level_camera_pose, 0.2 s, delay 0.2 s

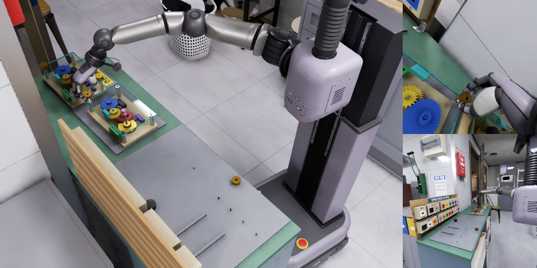R -388 954 1060, -1 100 -2, -84 -2 -54, 19, tips 12 22 104, 20 53 106, 5 55 105, -9 36 47. Base. Camera 1054, 0 74 68, 100 0 0
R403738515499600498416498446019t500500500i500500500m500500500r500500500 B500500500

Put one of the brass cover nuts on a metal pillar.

R403741515499600498416498446004t502519494i498490497m500490496
